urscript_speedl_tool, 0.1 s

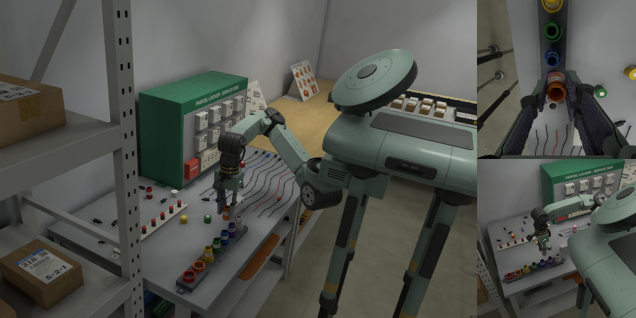R 16 710 1075, 1 100 0, -88 1 48, 25. Base. Camera 857, 3 43 90, 100 -8 0

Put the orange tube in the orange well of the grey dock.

speedl(in_tool([0.230, -0.007, 0.020, 0.00, 0.00, 0.00]), a=5)
rq_move(209)
set_base([0.000, 0.000, 0.00])
